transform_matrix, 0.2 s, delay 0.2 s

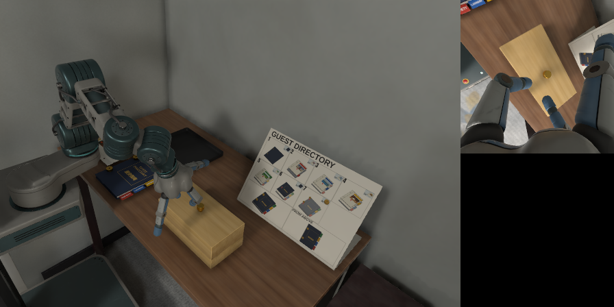R 370 -342 976, 37 10 -92, 30 -95 1, 36, tips 0 -27 158, 124 0 138, 0 28 158, -124 0 138. Base. Camera -27 -922 1651, 57 58 -59, 75 -66 7
matrix: 0.879 0.298 0.374 0.370 0.279 -0.955 0.104 -0.342 0.388 0.013 -0.922 0.976; gripper: 0.036; thumb: 0.000 -0.027 0.158; index: 0.124 0.000 0.138; middle: 0.000 0.028 0.158; ring: -0.124 0.000 0.138
base: 0.000 0.000 0.000

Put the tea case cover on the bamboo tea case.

done
